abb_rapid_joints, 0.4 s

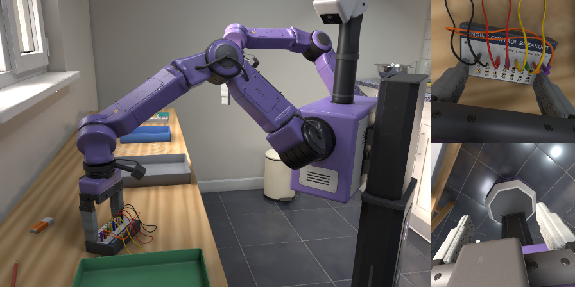R joints 144 11 68 83 107 111 -155, 423 9 236, 0 0 -100, 0 -100 0, 94. L joints 143 17 -56 88 45 -71 -30, 369 631 42, 0 0 -100, -32 95 0, 94. Torso joints 570. Camera -269 1091 459, 56 -78 -29, -81 -58 0
T_ROB_R: MoveAbsJ [144.4,11.0,67.6,82.9,107.2,111.1,-154.8], vmax, fine, tool0;
T_ROB_R: g_MoveTo 94.0;
T_ROB_L: MoveAbsJ [143.4,16.9,-56.3,87.9,44.8,-70.7,-29.9], vmax, fine, tool0;
T_ROB_L: g_MoveTo 93.9;
Set_torso [570.0];

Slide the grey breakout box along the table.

T_ROB_R: MoveAbsJ [144.3,10.7,67.5,82.5,107.2,111.2,-155.0], vmax, fine, tool0;
T_ROB_L: MoveAbsJ [147.0,12.2,-51.8,95.9,40.3,-65.8,-43.6], vmax, fine, tool0;
T_ROB_L: g_MoveTo 94.0;
